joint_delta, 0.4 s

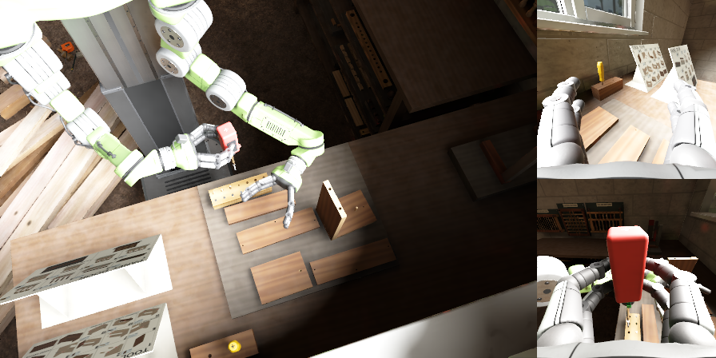R joints -29 -24 62 84 95 -90 63, 355 217 1196, -9 98 -17, 100 9 1, 35, tips 19 -25 146, 18 26 146, -18 27 146, -18 -24 146. L joints 43 -20 70 33 126 -116 29, 523 273 1044, 63 -78 -4, -78 -63 -2, 126, tips 18 74 147, 18 -73 147, -18 -74 147, -18 74 146. Torso joints 785. Base. Camera 901 188 2208, -37 10 -92, 30 95 -2

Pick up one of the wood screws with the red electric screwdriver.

R501494497498501505487485t500539478i500447467m500447467r500551466 L500506490493500499490500t500500500i500501500m500501500r500500500 T537 B500500500
